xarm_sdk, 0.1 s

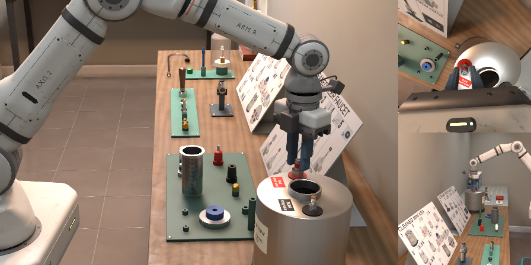R 648 131 1024, 1 0 -100, 69 -73 1, 24. Camera 546 -947 1556, -8 91 -40, 100 10 1
arm.set_servo_cartesian([647.8, 130.8, 1024.2, 179.6, -0.3, 43.4])
arm.set_gripper_position(183)

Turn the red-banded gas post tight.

arm.set_servo_cartesian([647.0, 131.8, 1050.9, 179.7, -0.3, 43.9])
arm.set_gripper_position(260)
